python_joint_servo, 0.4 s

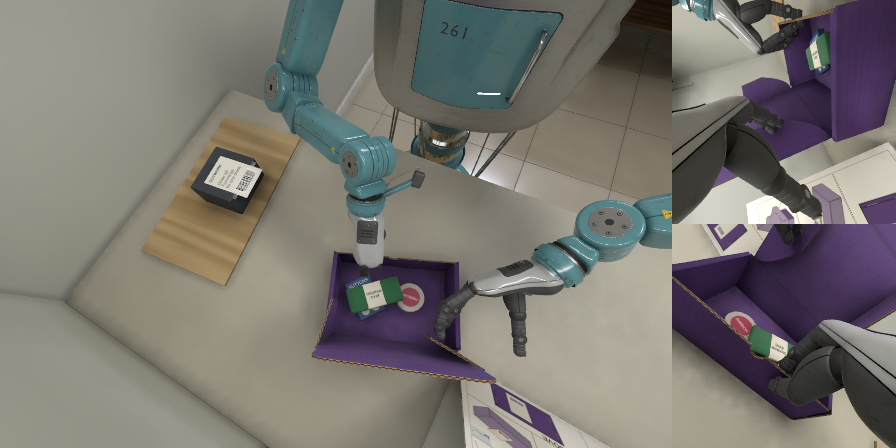R joints 39 22 -51 108 14 -81 42, 489 -69 59, 1 1 -100, 97 24 1, 0, tips 15 38 124, 21 49 125, 4 50 124. L joints 90 47 -115 110 -21 -31 40, 576 129 148, 87 6 -49, -11 99 -8, 96, tips 15 12 123, 21 -105 124, 4 -106 125. Torso joints 302. Base. Camera 641 -24 657, -31 -22 -93, -35 93 -10
right.servo_j([0.683, 0.376, -0.899, 1.884, 0.250, -1.414, 0.741])
right.gripper.move(0.000)
right.move_thumb(0.015, 0.038, 0.124)
right.move_index(0.021, 0.049, 0.125)
right.move_middle(0.004, 0.050, 0.124)
left.servo_j([1.575, 0.814, -2.011, 1.923, -0.367, -0.533, 0.702])
left.gripper.move(0.096)
left.move_thumb(0.015, 0.012, 0.123)
left.move_index(0.021, -0.105, 0.124)
left.move_middle(0.004, -0.106, 0.125)
torso.move(0.302)
base.move(0.000, 0.000, 0.000)

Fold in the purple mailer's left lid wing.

right.servo_j([0.674, 0.375, -0.906, 1.866, 0.248, -1.398, 0.740])
right.move_thumb(0.019, 0.068, 0.108)
right.move_index(0.018, 0.028, 0.114)
right.move_middle(0.005, 0.043, 0.120)
left.servo_j([1.558, 0.763, -1.983, 1.820, -0.361, -0.482, 0.715])
left.move_index(0.021, -0.106, 0.125)
left.move_middle(0.004, -0.110, 0.125)
